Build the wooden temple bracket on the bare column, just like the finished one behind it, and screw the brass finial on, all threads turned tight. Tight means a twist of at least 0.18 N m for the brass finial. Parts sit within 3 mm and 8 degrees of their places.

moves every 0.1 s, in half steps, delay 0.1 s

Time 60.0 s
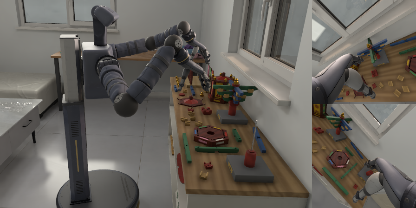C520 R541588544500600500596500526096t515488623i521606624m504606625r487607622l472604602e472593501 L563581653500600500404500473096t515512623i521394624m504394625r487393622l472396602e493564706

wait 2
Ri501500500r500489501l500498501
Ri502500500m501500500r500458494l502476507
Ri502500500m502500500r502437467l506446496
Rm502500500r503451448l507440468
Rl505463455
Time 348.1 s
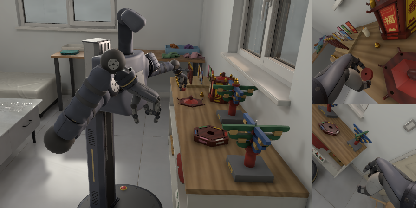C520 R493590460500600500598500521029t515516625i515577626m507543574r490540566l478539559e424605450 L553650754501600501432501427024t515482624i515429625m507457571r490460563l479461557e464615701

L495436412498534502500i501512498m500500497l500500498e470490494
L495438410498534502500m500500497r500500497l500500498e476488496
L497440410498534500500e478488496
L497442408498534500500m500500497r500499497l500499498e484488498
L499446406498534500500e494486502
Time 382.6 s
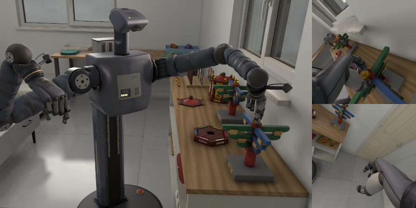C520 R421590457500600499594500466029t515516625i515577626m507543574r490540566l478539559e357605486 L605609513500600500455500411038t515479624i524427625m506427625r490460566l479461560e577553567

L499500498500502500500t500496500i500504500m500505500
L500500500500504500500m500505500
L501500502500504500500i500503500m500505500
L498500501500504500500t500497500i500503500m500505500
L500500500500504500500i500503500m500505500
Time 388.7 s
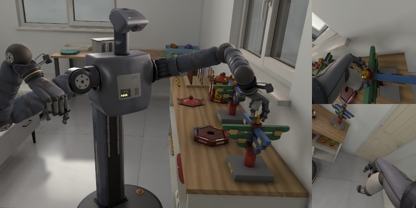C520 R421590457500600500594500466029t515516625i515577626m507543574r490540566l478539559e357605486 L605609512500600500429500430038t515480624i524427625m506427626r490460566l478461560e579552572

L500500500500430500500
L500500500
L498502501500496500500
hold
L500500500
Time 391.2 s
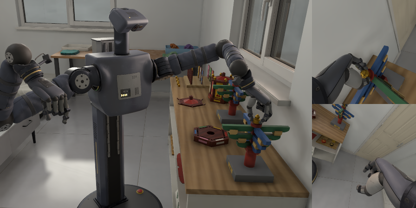C520 R421590457500600500594500466029t515516625i515577626m507543574r490540566l478539559e357605486 L604609512500600500422500563022t516473624i524436625m507435625r491460558l479460552e587557611

L503500501498588501500r499499499l500499499
L503500501500584500500
L503500501501582502500
L503500501499582503500t499482495r500498499e510538482
L503500501499586503500
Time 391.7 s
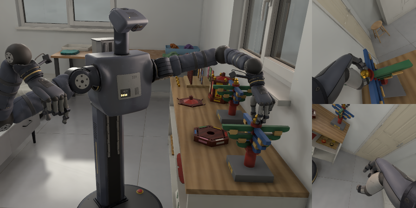C520 R420590457500600500594500466029t515516625i515577626m507543574r490540566l478539559e357605486 L604609512501600500493500600022t517473624i524436625m507435625r490459556l478459551e589565613

L503500501501592502500
L504500500501598502500
L504500500501602502500
L503500501501606502500e492502386
L502500499502608503500
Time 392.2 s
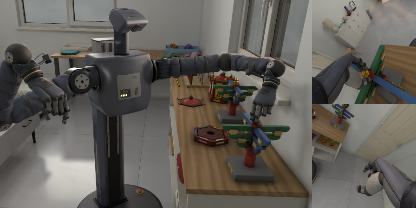C520 R420590457500600499594500466029t515516625i515577626m507543574r490540566l478539559e357605486 L605609513502600500574499567022t517472624i524435625m507435625r490457556l478459551e589569592

L502500499502596503500
L502500499502556503500t497483495i499510497
hold
L500498500
hold
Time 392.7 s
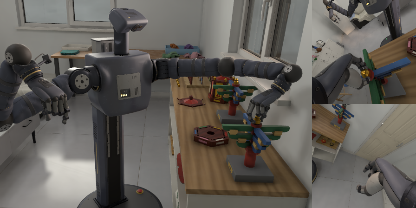C520 R420590457500600500594500466029t515516625i515577626m507543574r490540566l478539559e357605486 L605609513500600500598500518022t516471624i525435625m507434626r490457556l478459551e585570576

L502500499500500500500
hold
hold
hold
L502500499501490502500t499488496i498507498m499509497
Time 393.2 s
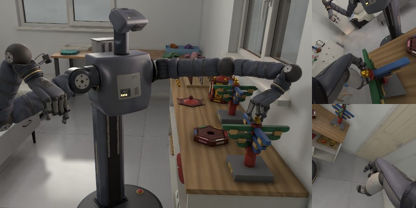C520 R420590457500600500594500466029t515516625i515577626m507543574r490540566l478539559e357605486 L605609513501600499598499517022t516471624i525435625m507434626r490457556l478459551e585570576

L501500497501474502500t499496499i499503499m500503499
L501500497501442502500t500501500i500499500m500499500
L502500499501410502500t500502500i500498500m500498500e524500605
L500500500501396502500t500503500i500497500m500497500
L498498501499392503500t500504500i500497500m500496500
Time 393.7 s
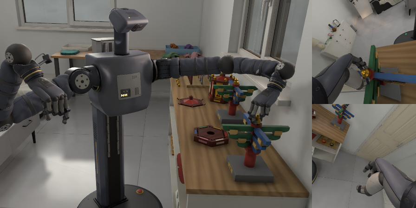C520 R421590457500600500594500466029t515516625i515577626m507543574r490540566l478539559e357605486 L605609512501600500571499570027t516474624i525432625m507432626r490457556l478459551e590570596

L498498501499396503500t500505500i499495500m500495500r500502504l500500503e500490596
L497500499499400503500i499496500r500501504l500501503
L497500499498406501500r500502507l501502506
L499500498498412501500
L500500500498416501500m500500499r500500503l500500503
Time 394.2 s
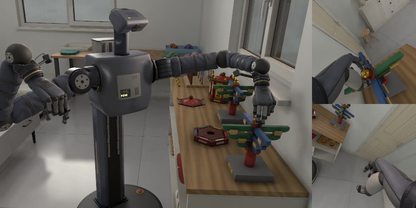C520 R421590457500600500594500466029t515516625i515577626m507543574r490540566l478539559e357605486 L605609513500600500488500599037t515479624i524427625m507427626r490460563l479461557e589567614

L500500500500416500500r500500502l500500502e495474503
L500500500500414500500r500500502
L499498498500408500500
L501500497500402500500r500500501
L501500497500398500500r500500501l500500501e493462427
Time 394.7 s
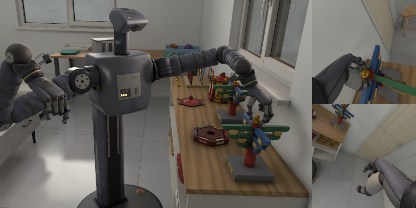C520 R420590457500600500594500466029t515516625i515577626m507543574r490540566l478539559e357605486 L605609513500600500418500558037t515479624i524427625m507427625r490460565l478461559e588560608

L502500499502396499500
L502498499502394499500
L500500500501394502500e481480399
L500500500501394502500
L498502501503392501500e471496403
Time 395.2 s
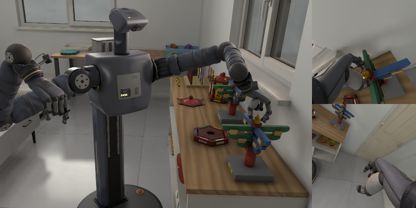C520 R421590457500600500594500466029t515516625i515577626m507543574r490540566l478539559e357605486 L605609512500600499407500464037t515479624i524427625m507427625r490460566l478461560e584554584

L497502499503392501500e465492407
L497500499503396501500e460490414
L497498499500428500500
L500500500500470500500
hold
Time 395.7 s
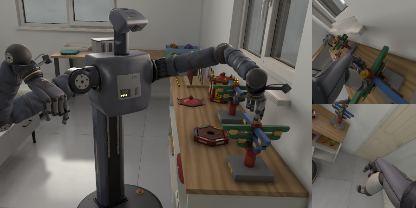C520 R420590457500600500594500466029t515516625i515577626m507543574r490540566l478539559e357605486 L605609512500600500456500410037t515479624i524427625m507427625r490460566l478461560e577553567

hold
L500500500500502500500t500499500i500502500m500501500
L499500498500504500500t500495500i500505500m500504500
L500500500500504500500i500505500
L501500502500504500500i500505500m500504500
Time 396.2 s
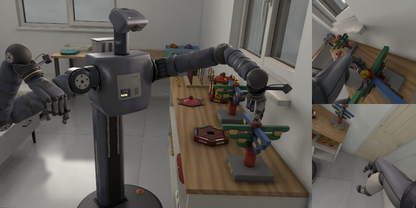C520 R420590457500600500594500466029t515516625i515577626m507543574r490540566l478539559e357605486 L605609512500600500454500411030t516475624i524431625m507430625r490460566l478461560e577553567

L501500502500504500500t499496500i500505500m500504500
L500500500500504500500t500501500i500505500m500504500
L498500501500504500500t500501500i500505500m500504500
L498500501500512500500t500498500i500501500m499500500
L500500500498546501500t500491498i499504499m500503499r500500499l501500499e507480531
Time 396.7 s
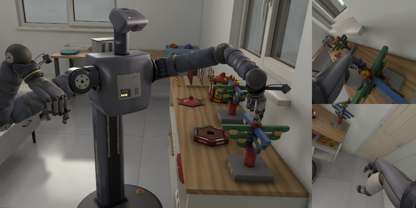C520 R421590457500600500594500466029t515516625i515577626m507543574r490540566l478539559e357605486 L605609513500600500449500414025t515476625i524436626m506434625r490460566l478461560e577553568

L500500500498582501500t501485497i499506498m500505498r500500497l501500497
L498498501500600500500i499507498
L501498502500604500500t500487497i499508498m500507498r500500497l501500497e524490586
L501498502500602500500t499486496i498509497m500507497r500500497
L501498502500602500500t500483495i498509497m500508497r500500497l501500498
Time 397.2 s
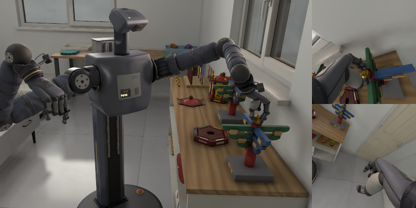C520 R421590457500600500594500466029t515516625i515577626m507543574r490540566l478539559e357605486 L605609512500600501401500486022t516473624i524437626m506435625r490460562l479461556e583549589

L501500502498604501500t500481495i498510497r500500497l500500498e520522598
L501498502498604501500r500500497l500500498
L501498502497600499500l500500498
L501500502497598499500r500499498l500499498
L503500501498592501500e504530549
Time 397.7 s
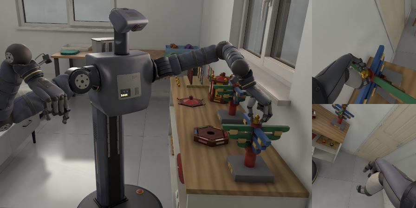C520 R421590457500600500594500466029t515516625i515577626m507543574r490540566l478539559e357605486 L604609512500600500432500573022t516472625i524436626m507435625r491460558l479460553e587558611

L503498501500586500500
L503498501500584500500t499482495r499499499l500499499
L504500500498582501500
L504498500499582503500e513550478
L504498500501590502500r500499499l500499499e514556457
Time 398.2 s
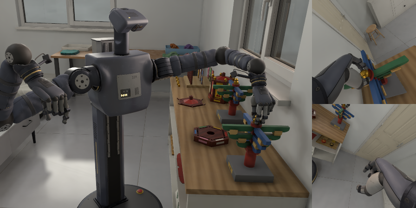C520 R420590457500600500594500466029t515516625i515577626m507543574r490540566l478539559e357605486 L604609513501600501505499600022t516472625i524436626m507435625r490458557l478459551e589567613

L504500500499598503500
L504500500499602503500
L504500500499604503500
L503500498501604502500e485494383
L502500499501600502500
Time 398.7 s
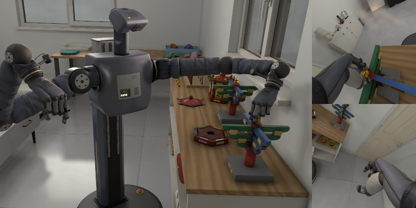C520 R420590457500600499594500466029t515516625i515577626m507543574r490540566l478539559e357605486 L605609513500600500584500554022t516472625i524436626m507434625r490458556l478458551e589572590

L502498499501566502500
L501498497501524502500
hold
hold
L502500499500490500500t498487496i498509497m499508497r500499500
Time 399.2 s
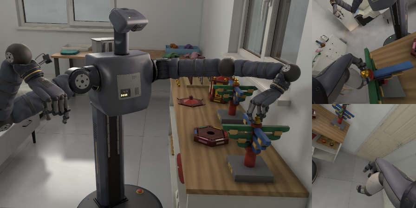C520 R421589457500600499594500466029t515516625i515577626m507543574r490540566l478539559e357605486 L605609513500600500596500527022t516472625i524436626m507434625r490458556l478458551e586571579

L502500499500476500500t499495499i499503499m500503499
L502500499501444502500t500501500i500499500m500499500r500501500e514496566
L502500499501410502500t501502500i500498500m500498500r500501500
L502500499500394500500t501503500i500497500m500497500
L500498500498392501500t501504500i500497500m500496500e505494605
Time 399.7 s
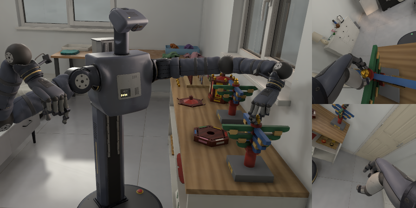C520 R421590457500600500594500466029t515516625i515577626m507543574r490540566l478539559e357605486 L605609512501600500565499576028t516474625i525432626m506432625r490458556l478458551e590571599

L500498500499398503500t500505500i499493499m500494500r500502502l500501501
L497498499499404503500t499504500m500497500r500501506l501502505
L497500499498408501500i499497500r500501505l500502504
L500500500498412501500l501501506e493478530
L500500500500414500500i500501500r500500502
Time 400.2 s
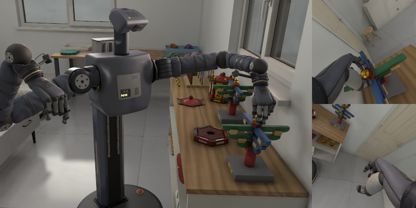C520 R421590457500600500594500466029t515516625i515577626m507543574r490540566l478539559e357605486 L605609513500600500481500598038t516479625i523426626m507427625r490460561l478460556e589567615

L500500500500414500500r500500502l501501504
L499500498500412500500r500500502l500500502
L501500497500406500500r500500502l500500501
L502500499500398500500r500500502e496464435
L502500499500394500500r500500502
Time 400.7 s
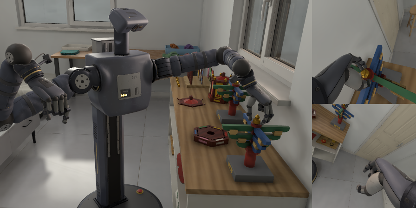C520 R421590457500600499594500466029t515516625i515577626m507543574r490540566l478539559e357605486 L605610513499600500413500549037t515480625i524427625m506427625r490460565l479461559e588560606

L502498499502394499500
L500500500502394499500e484478400
L499500498503392501500
L499502498501392502500e472486400
L497502499501394502500e464478405
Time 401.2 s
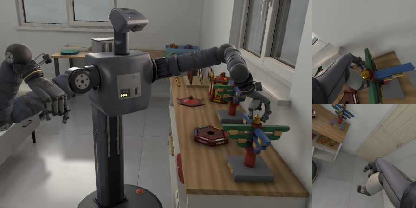C520 R421590457500600499594500466029t515516625i515577626m507543574r490540566l478539559e357605486 L605609512500600499412500453037t515480625i524427625m506427625r490460566l479461559e583555581

L498498501503394501500e459482413
L498498501502398499500e461494421
L500500500500432500500
L500500500500474500500e490500480
hold
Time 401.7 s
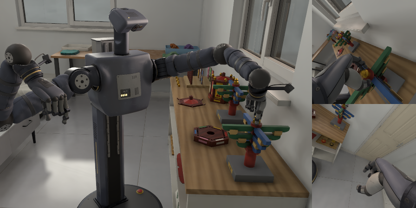C520 R421590457500600500594500466029t515516625i515577626m507543574r490540566l478539559e357605486 L605609512500600500464500407037t515480625i524427625m507427625r490460566l479461559e576553565

L501500502500500500500
L500500500
Lt500496500i500502500m500503500
L500500500500502500500t500494500i500505500m500505500
L500500500500504500500t499494500m500505500
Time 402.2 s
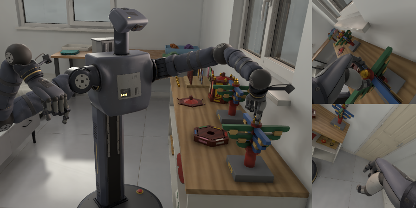C520 R421590457500600500594500466029t515516625i515577626m507543574r490540566l478539559e357605486 L605609512500600500464500407032t516476625i524429625m506430625r490460566l479461559e576553565

Lt499495500i500505500m500505500
L500500500500504500500t500499500i500505500m500505500
L501500502500504500500i500505500m500501500
L501500502500504500500t500497499i500501500m500502499
L500500500500504500500t500488497i500502499m500504498r500500499l500500499
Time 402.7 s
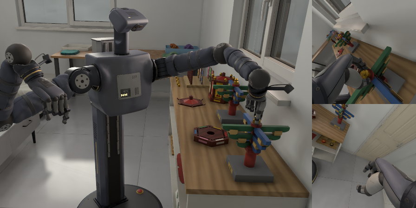C520 R421590457500600500594500466029t515516625i515577626m507543574r490540566l478539559e357605486 L605609513500600501460501408025t515475625i524435626m506434625r490460566l479461559e576552566

L500500500500508500500t501483495i499505498m500506497r500500497l500500497
L500500500498540501500t501484496l501500497
L501500502498580501500m499507498r500500497e516474558
L501498502500602500500i499506499r500500497l501499498
L501498502500606500500t500485496i499506498l500500498
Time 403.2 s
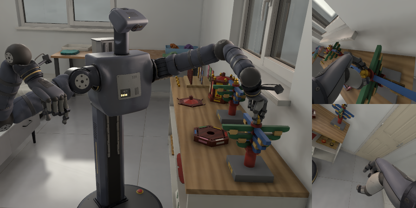C520 R420590457500600500594500466029t515516625i515577626m507543574r490540566l478539559e357605486 L604609512500600500420500440022t516472624i523435625m506435625r490460562l479460556e579548576

L501500502500608500500t499483495i499507498m500508497r500500497l500500498e525494595
L501500502500608500500t499481494i499508498l500500498
L501500502498608501500r500499497l500499498e522518601
L503500501498608501500l500499498
L503500501500604500500l500499498
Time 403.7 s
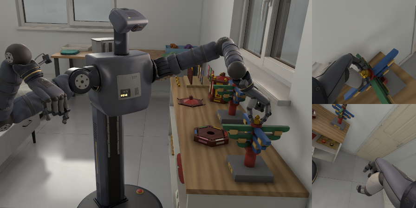C520 R420590457500600500594500466029t515516625i515577626m507543574r490540566l478539559e357605486 L604609512500600501407500537022t516472624i523435625m506435625r491459558l479459552e585551602

L503500501500600500500r499499499e511538575
L503500501498594501500
L503500501498588501500
L503500501498584501500t499481494r500499499l500499499
L504498500498582501500e510540501
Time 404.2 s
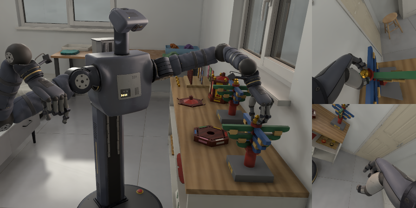C520 R421590457500600500594500466029t515516625i515577626m507543574r490540566l478539559e357605486 L604610513501600501469500595022t516472624i523435625m506435625r490458557l478459551e587561615

L503498498499582503500e513552483
L503500498499586503500
L503500498499592503500t498481494r500499500
L502500499500598500500
L502500499500604500500
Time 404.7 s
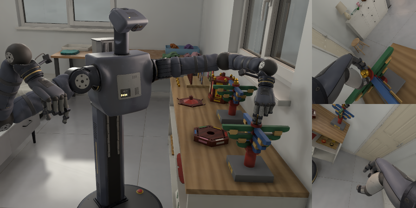C520 R420590457500600499594500466029t515516625i515577626m507543574r490540566l478539559e357605486 L604610513501600500550499586022t516472624i524435625m506435625r490457556l478458550e590570604

L503500498501608502500e491502381
L502500496502608503500
L501500497501594502500t497483495i499509497m500509497
L499500498501554502500
L499498498501518502500
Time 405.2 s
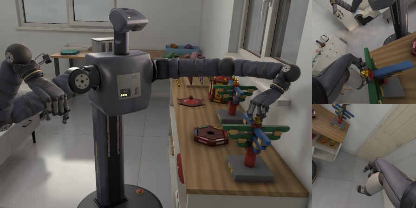C520 R420590457500600500594500466029t515516625i515577626m507543574r490540566l478539559e357605486 L605610513500600499598500521022t516471624i524435625m506435625r490457556l478458550e586571577

hold
hold
L499500498503490501500t498489497i499506499m500506498
L499500498502476499500t500497500i500501500m500502500e509494527
L501500497500444500500t500501500i500499500m500499500
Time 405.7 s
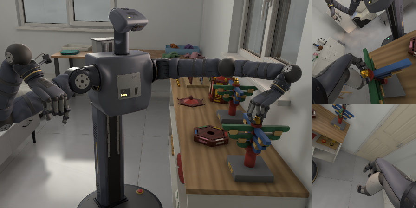C520 R420590457500600500594500466029t515516625i515577626m507543574r490540566l478539559e357605486 L605610513500600500596500527023t515472624i524435625m506434626r490457556l478458550e586570579

L501500497500410500500t501502500i500497500m500498500
L500500500501396502500t500503500i500497500m500496500e516498619
L499498503499394503500t500505500i500495500m500495500r500500501l500500501
L498498501498396501500t500505500i499495500m500495500r500502503l500502504
L497500499498402501500i499497500l501503504e495486576
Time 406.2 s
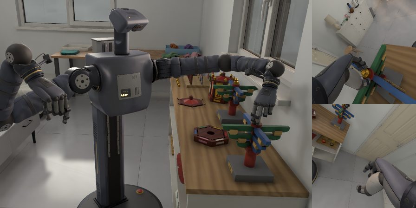C520 R421590457500600500594500466029t515516625i515577626m507543574r490540566l478539559e357605486 L605609513501600501538499593035t515478625i524428626m506428626r490458557l478459552e590570607

L499500498498408501500r500502506l500501503
L499500498498412501500l500500502
L499500498500414500500r500500504l500500502
L500500500500416500500r500500502
L500498500500414500500r500500502l500500502e497472483
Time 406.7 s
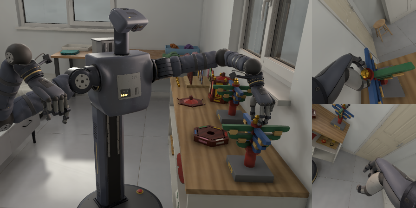C520 R421590457500600500594500466029t515516625i515577626m507543574r490540566l478539559e357605486 L605610513500600500457500590037t515479625i524427626m506427626r490459564l478460556e588565615

L500500500500408500500r500500502
L501500497500400500500l501500502
L502500499500394500500e493464423
L502500499502392499500
L502498499502394499500l500501501
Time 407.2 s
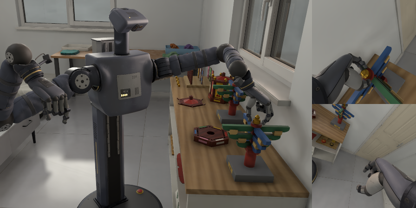C520 R421590457500600500594500466029t515516625i515577626m507543574r490540566l478539559e357605486 L605609513500600500402500519037t515479625i524427626m506427626r490459566l479460559e587556599

L499500498501394502500e480482402
L498502501501394502500
L498502501503394501500e470488404
L499502498503394501500e462486406
L499498498500396500500e462492418
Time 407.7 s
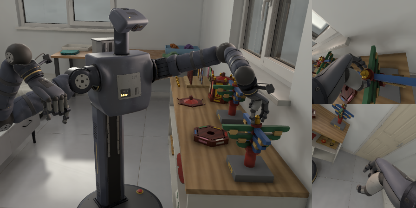C520 R421590457500600499594500466029t515516625i515577626m507543574r490540566l478539559e357605486 L605610512500600500431500428037t515479625i524427626m506427626r490459566l479461559e580553573

L498498501500430500500
L500498500500474500500
L501502502500496500500
hold
Lt500497500i500503500m500503500
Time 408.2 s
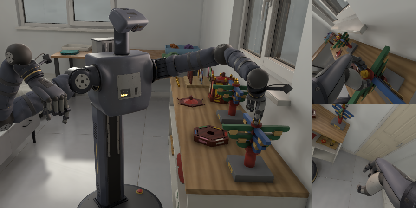C520 R421590457500600500594500466029t515516625i515577626m507543574r490540566l478539559e357605486 L605610512500600500457500410037t515479625i524427626m506427626r490459566l479461559e577553567

L500500500t500494500i500505500m500506500
L501500502500504500500i500505500
Lt500495500i500506500m500506500
L501498502500504500500t500498500i500506500m500506500
L500500500500504500500t500500499i500506500m500506500
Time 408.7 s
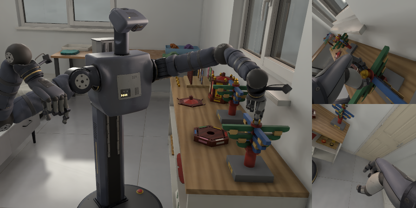C520 R421590457500600500594500466029t515516625i515577626m507543574r490540566l478539559e357605486 L605609513500600500454500411025t515475625i524435626m506434626r490459566l479461559e577553567

L500500500500504500500t500496499i500502499m500502499
L500500500500504500500t501488497i499504498m500504497r500500499l500499499
L499500498500508500500t501481495i499507497m500507496r500500497l501500497
L500500500500538500500t501479494i499509497m500509496l501499497
L500498500500576500500r500500497e515476556
